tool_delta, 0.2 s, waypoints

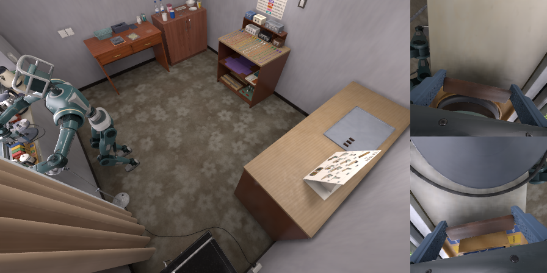R -1544 1160 697, 13 97 -18, 80 0 60, 100. L -1300 1159 371, -14 97 18, -80 0 -60, 100. Base. Camera 1298, -2 84 54, 100 3 0

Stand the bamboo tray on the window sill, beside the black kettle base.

R501501511500499500488 L501500511500500499488
